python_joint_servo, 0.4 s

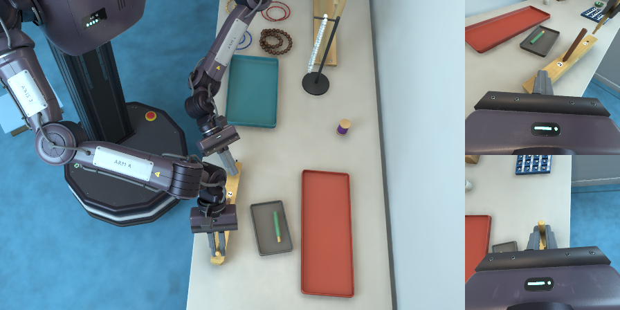R joints 61 11 -62 56 -53 -65 -42, 698 -112 110, 53 -28 -80, -61 -78 -13, 11. L joints 44 39 -100 100 39 -49 -120, 536 83 49, 87 -12 -48, -14 -99 0, 0. Torso joints 775. Camera 949 -371 1334, -31 34 -89, 66 75 5
right.servo_j([1.061, 0.200, -1.085, 0.970, -0.920, -1.130, -0.739])
right.gripper.move(0.011)
left.servo_j([0.762, 0.687, -1.749, 1.745, 0.677, -0.854, -2.087])
left.gripper.move(0.000)
torso.move(0.775)

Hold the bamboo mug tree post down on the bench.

right.servo_j([1.051, 0.191, -1.112, 0.959, -0.887, -1.120, -0.742])
right.gripper.move(0.000)
left.servo_j([0.748, 0.686, -1.732, 1.724, 0.599, -0.862, -2.046])
torso.move(0.774)
